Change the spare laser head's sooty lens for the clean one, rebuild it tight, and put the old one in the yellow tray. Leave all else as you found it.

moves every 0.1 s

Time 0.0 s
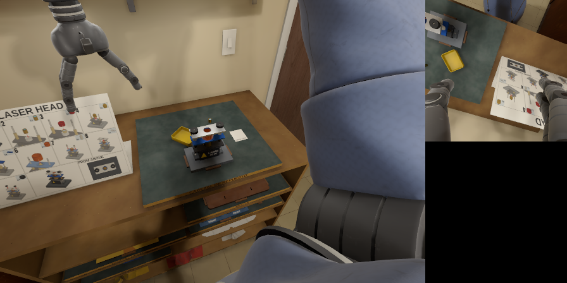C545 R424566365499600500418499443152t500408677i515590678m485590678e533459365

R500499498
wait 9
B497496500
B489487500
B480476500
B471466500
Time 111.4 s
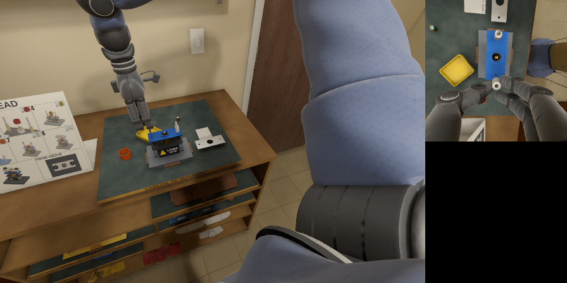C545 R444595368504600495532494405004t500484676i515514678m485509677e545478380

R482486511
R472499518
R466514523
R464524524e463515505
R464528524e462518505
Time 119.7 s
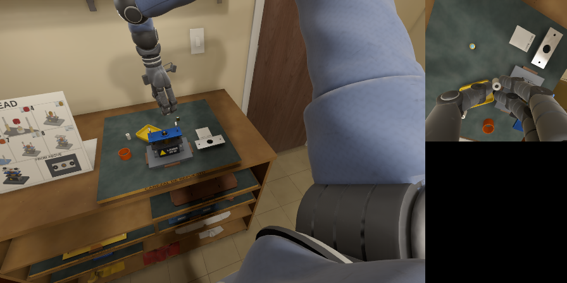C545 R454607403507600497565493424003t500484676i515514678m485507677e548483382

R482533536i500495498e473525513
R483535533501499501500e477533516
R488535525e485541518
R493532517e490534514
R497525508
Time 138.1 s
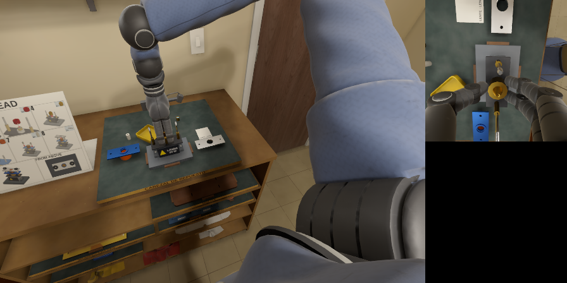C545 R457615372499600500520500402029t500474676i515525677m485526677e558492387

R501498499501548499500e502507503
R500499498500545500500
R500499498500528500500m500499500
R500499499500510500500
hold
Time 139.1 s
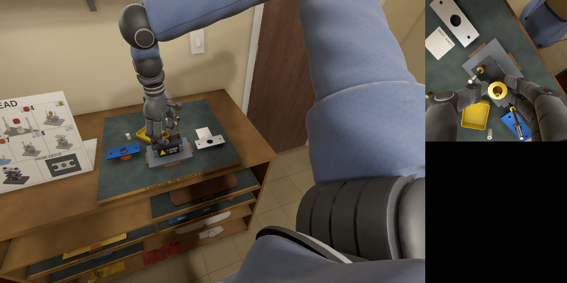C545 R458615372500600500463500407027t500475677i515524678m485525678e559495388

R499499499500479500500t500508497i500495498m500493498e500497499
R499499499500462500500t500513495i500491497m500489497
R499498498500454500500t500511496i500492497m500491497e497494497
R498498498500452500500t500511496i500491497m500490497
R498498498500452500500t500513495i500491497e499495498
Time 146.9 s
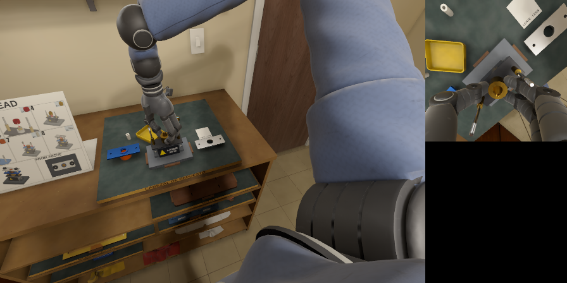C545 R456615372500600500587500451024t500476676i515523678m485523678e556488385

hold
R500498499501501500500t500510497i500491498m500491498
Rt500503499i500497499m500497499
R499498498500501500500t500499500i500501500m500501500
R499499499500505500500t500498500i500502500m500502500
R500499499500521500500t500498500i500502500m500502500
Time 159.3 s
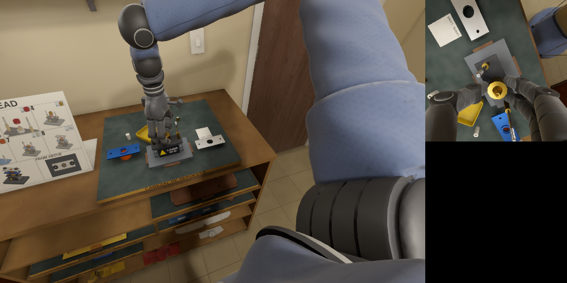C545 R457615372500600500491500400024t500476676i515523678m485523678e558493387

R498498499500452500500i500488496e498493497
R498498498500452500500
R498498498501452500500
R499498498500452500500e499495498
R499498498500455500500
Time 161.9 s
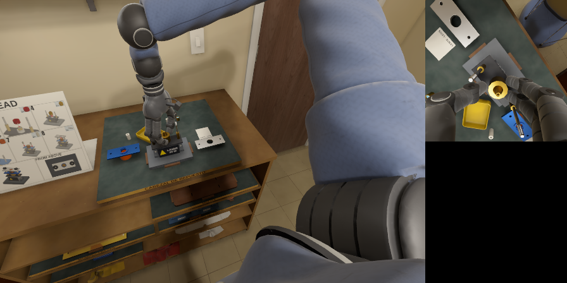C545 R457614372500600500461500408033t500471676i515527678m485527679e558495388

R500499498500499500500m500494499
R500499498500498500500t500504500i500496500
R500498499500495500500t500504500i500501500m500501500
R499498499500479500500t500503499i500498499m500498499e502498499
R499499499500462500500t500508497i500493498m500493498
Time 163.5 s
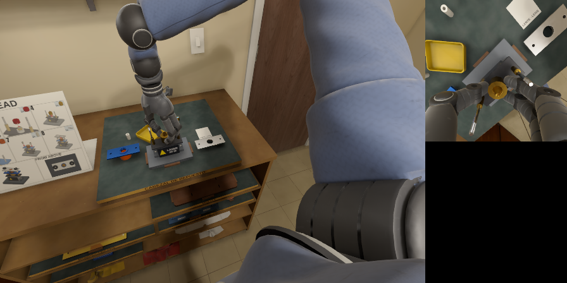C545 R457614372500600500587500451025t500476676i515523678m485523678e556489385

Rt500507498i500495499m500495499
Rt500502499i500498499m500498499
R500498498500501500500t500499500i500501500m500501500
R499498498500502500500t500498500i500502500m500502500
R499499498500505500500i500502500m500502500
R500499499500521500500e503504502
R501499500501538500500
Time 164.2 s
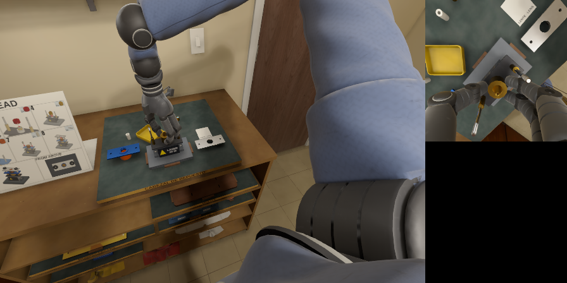C545 R457614372500600500579500439029t500474676i515526678m485525678e557489385

R501499500501546500500e504508504
R501499499500548500500
R501498499500548500500e505509504
R501499499500548500500t500499500m500501500
R500498498501547500500e503507503
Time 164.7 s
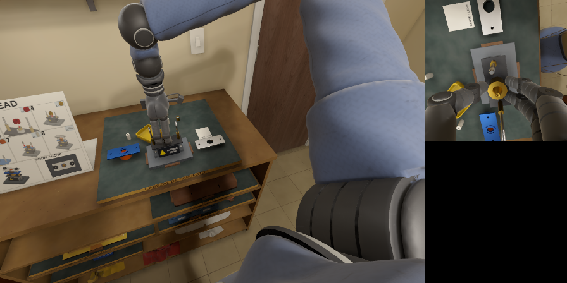C545 R457614372500600500503500400030t500473676i515526678m485526678e558493387

R501499498501545500500i500501500
R501499498500528500500
R500499499500510500500t500499500
hold
hold
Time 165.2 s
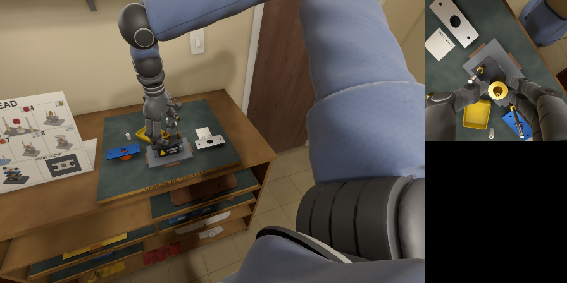C545 R458614372500600500460500408032t500472676i515527678m485527678e559495388

R500498498500499500500t500504500i500496500m500496500
R500499498500498500500i500495500m500495500
R500499498500498500500t500504500m500495500
R500499499500495500500t500501500i500499500m500499500
R499499499500479500500t500506498i500496498m500495498e500497499
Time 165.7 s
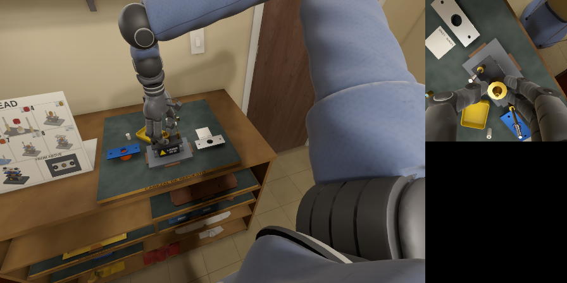C545 R458614372500600500464500407027t500474677i515524678m485524679e559495388

R499499499500462500500t500511496i500492497m500491497
R498499499500454500500t500515495i500490497m500488496e498494497
R498498498500452500500t500514495
R498498498500452500500i500490497
R499498498500452500500e498495498
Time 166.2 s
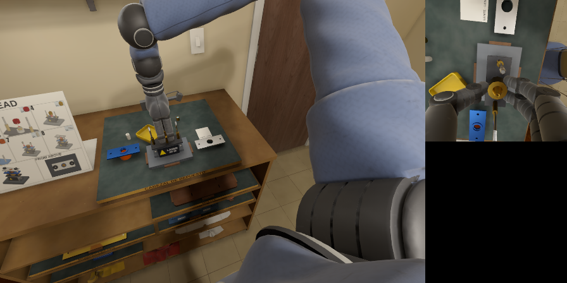C545 R457614372500600500543500410024t500476676i515523678m485523678e558491386

R499498497500452500500
R499498497500456500500e498494497
R499498497500472500500
R499498498500489500500
hold
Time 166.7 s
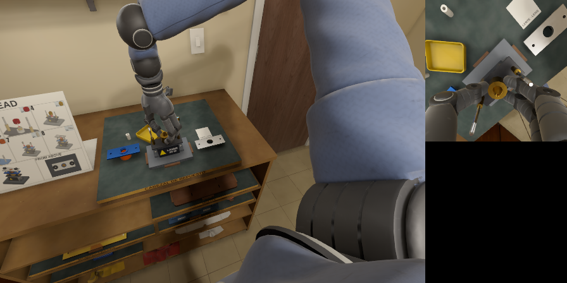C545 R457614372500600500588500452024t500476676i515522678m485523678e556488385

hold
R500498498501501500500t500509497i500494498m500493498
R500498498501502500500t500503499i500498499m500498499
R499498498500502500500t500499500i500501500m500501500
R499498498500505500500t500498500i500502500m500502500
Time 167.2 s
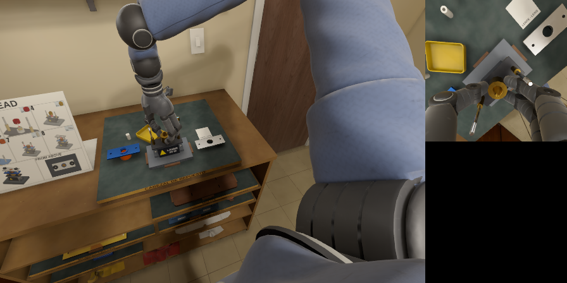C545 R457614372500600500587500450026t500475676i515524678m485524678e556488385

R500498498500521500500t500498500i500502500m500502500
R500499499500539500500e505508504
R501499500500547500500
R501499499500548500500i500501500m500501500
R501499499501548500500e504508504
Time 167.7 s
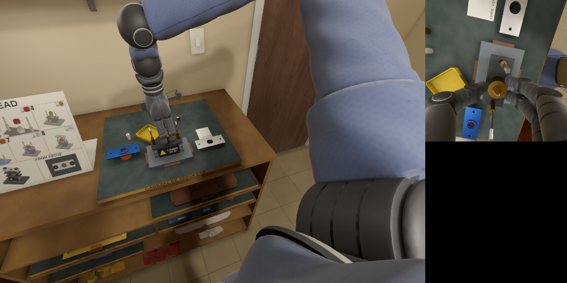C545 R457614372500600500538500407030t500473676i515526678m485526678e558492387

R501499499501548500500
R500498498500548500500t500499500e504507503
R501499498500545500500
R501499499500528500500i500501500
hold
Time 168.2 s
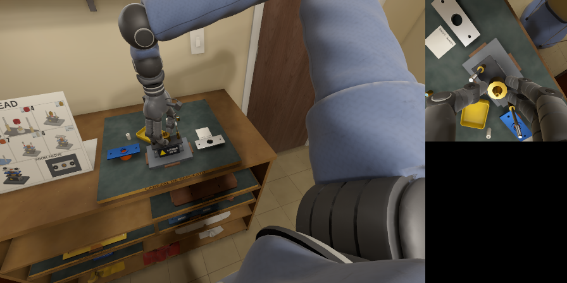C545 R458614372500600500461500408032t500472676i515526678m485527678e559495388

hold
hold
Rt500504500i500495500m500495500
R500498498500499500500
R500498498500498500500t500504500m500495500
R500499499500495500500t500499500i500495500m500500499
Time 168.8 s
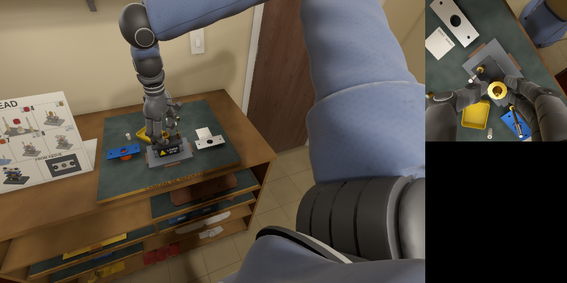C545 R458614372499600500462500407027t500474677i515524678m485524679e559495388

R499499499500479500500t500503499i500498499m500496499e499496498
R499499499501462500500t500509497i500494498m500492497
R499498499501454500500t500515495i500490496m500488496
R498498498500452500500i500489496e498496498
R498498498500452500500t500514495i500489496m500489497
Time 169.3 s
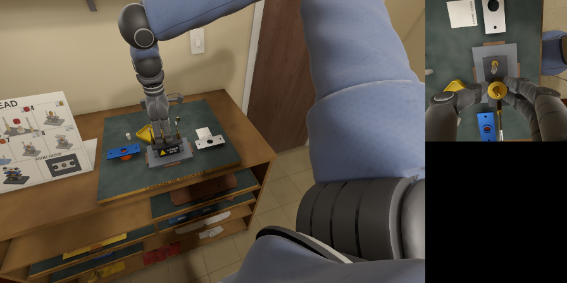C545 R457614372500600500526500404024t500476676i515523678m485523678e558492387

R498498498500451500500e497494497
R499498498500452500500
R499498497500456500500
R499498498500473500500e499497499
R499498498500490500500
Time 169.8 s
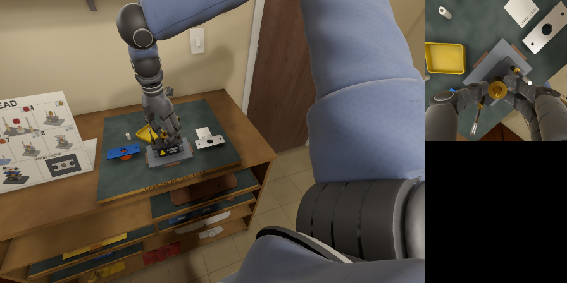C545 R457614372500600500587500450024t500476676i515523678m485523678e556489385

Rt500511496i500490497m500491497
Rt500512496i500489497m500490497
Rt500510497i500491498m500492498
Rt500503499i500497499m500497499
R500498498501502500500t500499500i500501500m500501500
Rt500498500i500502500m500502500
R499498498500505500500t500498500i500503500m500503500
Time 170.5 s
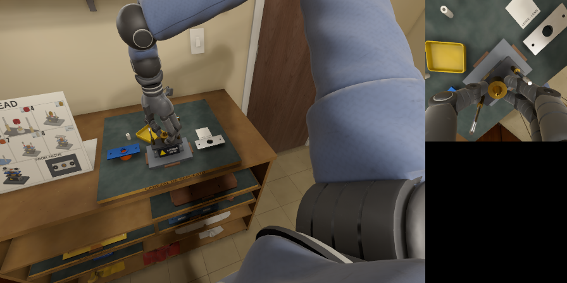C545 R457614372500600500587500450027t500474676i515524678m485524678e556488385

R500499499500521500500
R501499500500539500500m500501500e504508503
R501499500500547500500m500501500
R501498499500547500500
R501499498500547500500t500499500e503507503
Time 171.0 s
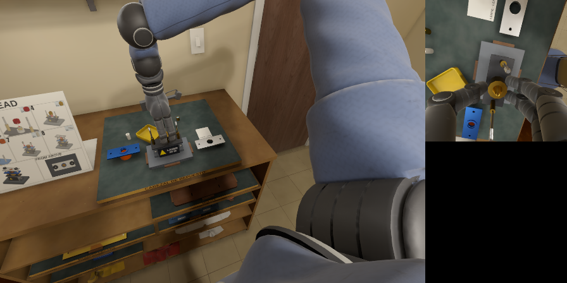C545 R457614372500600500538500407031t500473676i515526678m485527678e558492387

R501499499501548500500
R500498498501548500500t500499500
R501499498500544500500e503508503
R501499499500528500500
R500499499500510500500
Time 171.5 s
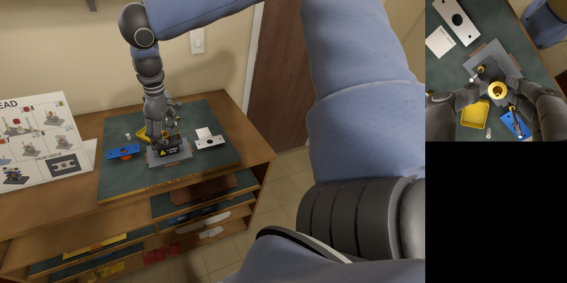C545 R457614372500600500462500408032t500472676i515526678m485527678e559494387

hold
hold
R500498498500499500500t500504500i500495500m500495500
R500498498500498500500t500505500
Ri500495500m500495500
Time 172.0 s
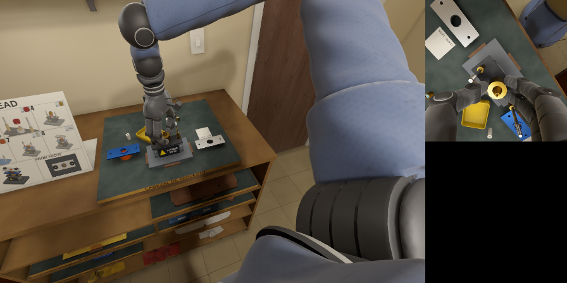C545 R458614372500600500462500407027t500474677i515524679m485524679e559494388

R500499499500495500500t500502499i500498499m500498499
R499499499500479500500t500507498i500494498m500494498
R499499499500462500500t500513495i500490496m500490496e497497498
R498499499500454500500t500514495i500489496m500488496
R498499498500452500500t500514495i500488496m500488496
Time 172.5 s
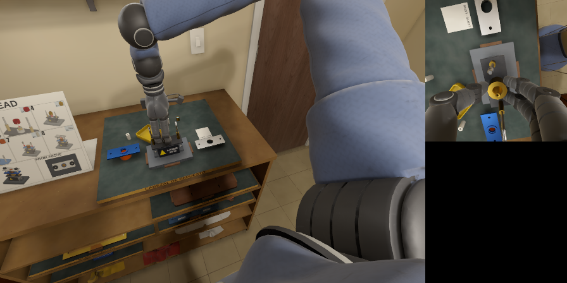C545 R457614372500600500518500402024t500476676i515522678m485523678e558493387

R498498498500451500500e498495498
R498498498500452500500i500489497
R498498497500452500500e498494497
R498498497500455500500
R499498497500472500500
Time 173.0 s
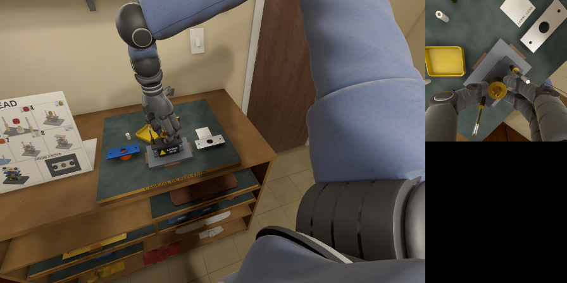C545 R457614372500600500586500448024t500476676i515522678m485523678e556489385

hold
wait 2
Rt500507498i500494499m500494499
R499499498500502500500t500501500i500499500m500499500
Rt500498500i500501500m500501500
R499499498500505500500t500497500i500503500m500503500
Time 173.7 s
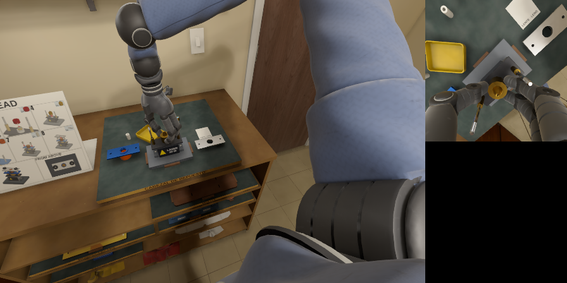C545 R457614372500600500587500451027t500475677i515523678m485524678e556489385

R500499498500522500500e503503502
R500499499500539500500
R501499499501547500500i500501500e505509504
R501499499501548500500
R501498499500548500500e505508503
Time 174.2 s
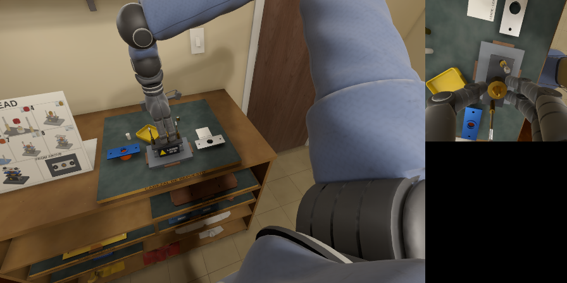C545 R457614372500600500538500407031t500473676i515526679m485526678e557491386

R501498499500548500500t500499500
R501498498501548500500
R501499498501545500500e503507503
R501499499500528500500
Ri500501500
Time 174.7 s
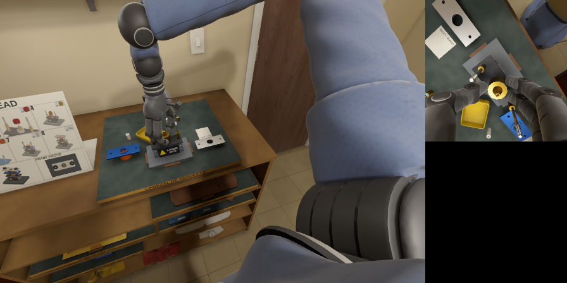C545 R458614372500600500462500408032t500472676i515526679m485527678e559494387

hold
hold
Rt500505500i500494499m500494499
R499499498500499500500
R499499498500498500500t500505500i500494500m500499500
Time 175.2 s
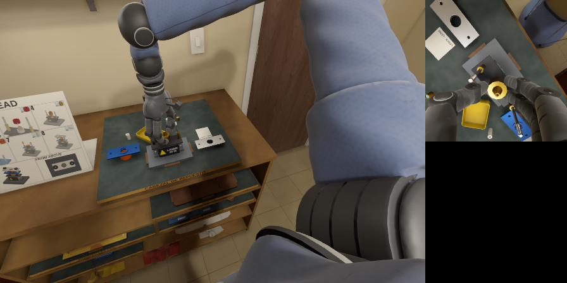C545 R457614372500600500462500408027t500474677i515523678m485524678e559494388

R500499499500495500500t500502499i500499499m500498499
R499499499500479500500t500508497i500495498m500494498
R499499499500462500500t500510496i500493497m500491497e498496498
R498498499500454500500t500510496i500492497
R498497498500452500500t500511496i500491497m500490497
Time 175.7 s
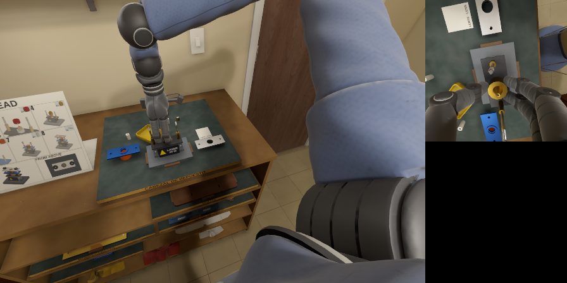C545 R457614372500600500509500400025t500476676i515523678m485524678e558492387

R498497498500452500500t500512496i500491497m500489497e500494498
R498496498500452500500t500513495i500490497
R498496497500452500500e499492497
R499496497500456500500e500493497
R499496497500472501500
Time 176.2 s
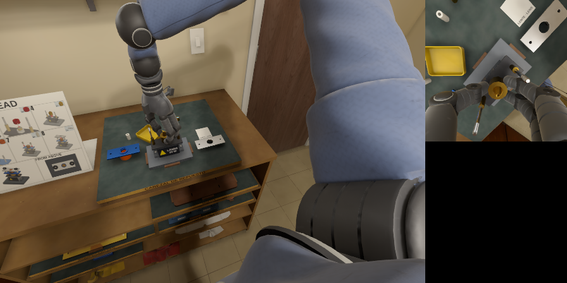C545 R457614372500600500586500448024t500476676i515522678m485524678e556488385

hold
R500498499500499500500
hold
hold
R500492498
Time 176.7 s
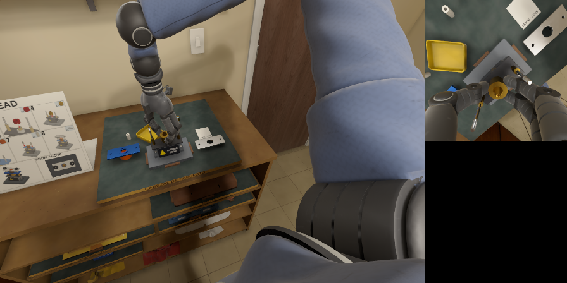C545 R457613372500600500587500451024t500476676i515522678m485524678e557488385

R500485498
R500480498
R499478498
R497468496500504500500e504485491
R494460491500510500500e502481489
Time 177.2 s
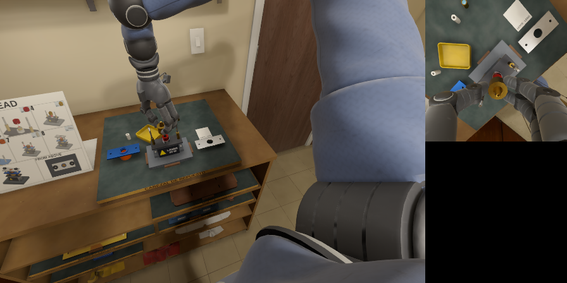C545 R456602371500600500586500449024t500476676i515522678m485524678e559483382

R484465479500517500500e490484492
R475478467499523500500e477490496
R470500462499524500500e467500502
R470520463499523500500e463511507
R474534467499520500500e463519511
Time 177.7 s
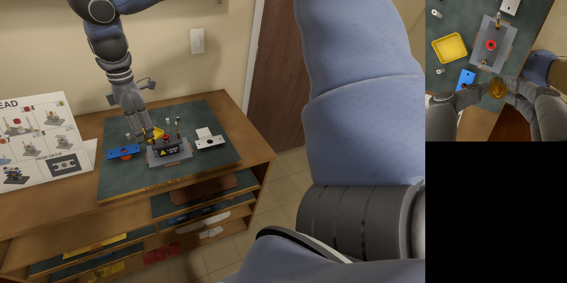C545 R444597356499600499560500420024t500476676i515522678m485524678e545478380

R479541472499518501500t500512496m500488496e467525513
R484546477499516502500e470530514
R488549482499513501500e474533515
R492546488499510501500e479533513
R495540493500508501500e486530512
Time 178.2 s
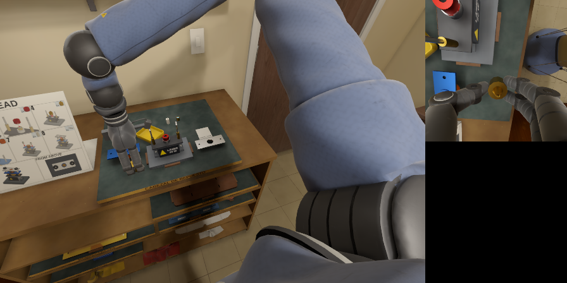C545 R435624345498600498535499406024t500476676i515522678m485524678e528493386

R498527497e494522509
R500516498500501501500e498514505
R501507498
hold
hold
hold
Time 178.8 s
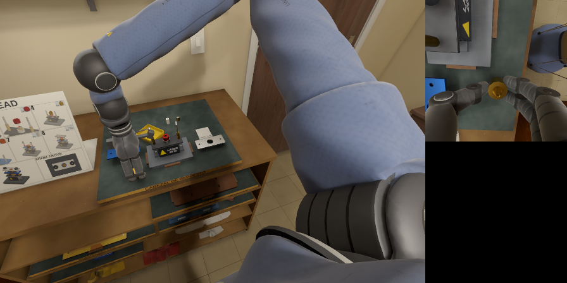C545 R435630345497600498532499405024t500476676i515522678m485524678e525498389

R499502500500500499500
R499505500500500498500
R499506499500500498500
R499504498
R500503499
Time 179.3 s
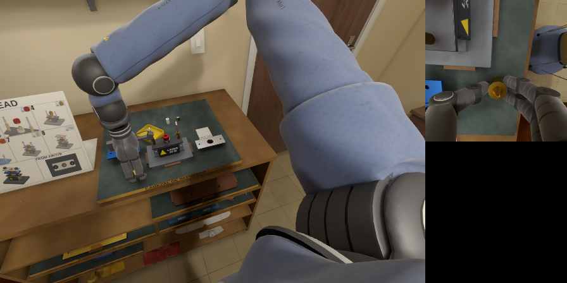C545 R435633345500600498532498405024t500476676i515522678m485524678e523500389

R500502499
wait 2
R500500499t500506498i500495499m500494498
R500499499t500499500i500499500m500499500
Rt500498500i500502500m500501500
R500498499t500498500i500502500m500502500
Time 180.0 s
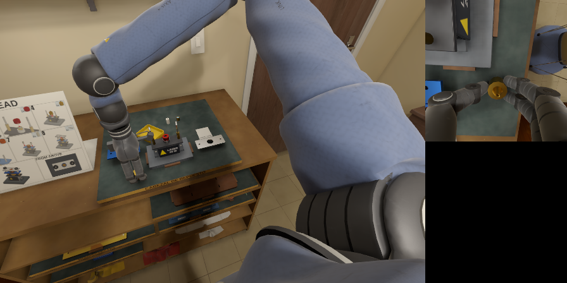C545 R435633345499600498532498405027t500474676i515523678m485524678e523500389

R500491499i500502500m500502500
R500482499
R500475498
R500470498i500501500e509482494
R501461500t500499500i500502500e513476491
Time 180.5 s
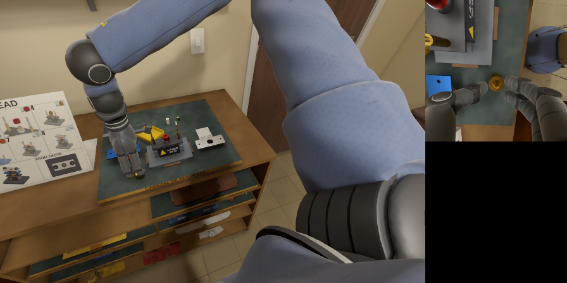C545 R435624345499600498532498405030t500473676i515525678m485526678e526494387

R504454504e519474490
R509452509t500499501e526476491
R513452515e531478491
R517457521501501499500
R521463526
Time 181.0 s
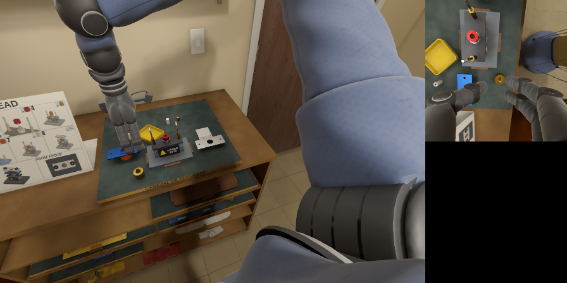C545 R441600352499600498532499405032t500472677i515527678m485526678e541481382

R525472531m500501500
R528483535e538492494
R527503534501500499500e530498497
R523520530e522511504
R515534520e510521511
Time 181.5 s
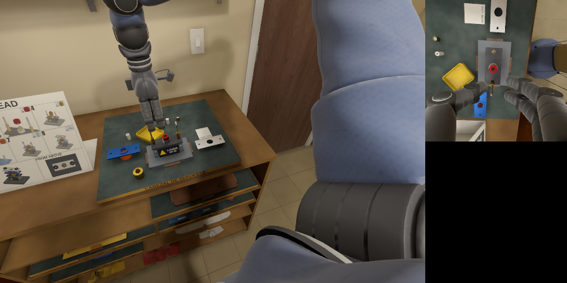C545 R454596370500600499532499405032t500472677i515527678m485527678e558480381

R508540510e501523513
R503533502502500500500
R501523499
R500513498
R500509497
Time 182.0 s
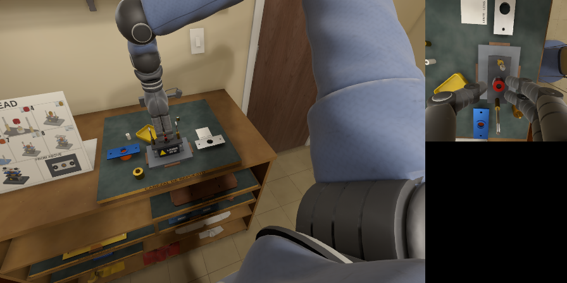C545 R457612373500600500532500405032t500472677i515527678m485527678e557488385

R499504498
hold
R500499499
hold
Rt500505500i500496500m500496500
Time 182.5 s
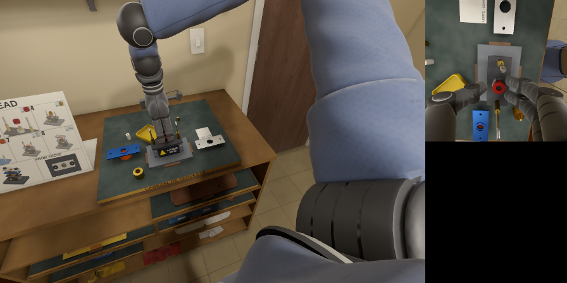C545 R457614373500600500532500405032t500472677i515527678m485527678e557489385

Rt500506500m500495500
Rt500506500i500496500m500495500
Rt500506500i500495500m500495500
Rt500506500m500495500
Rt500506500i500496500m500495500
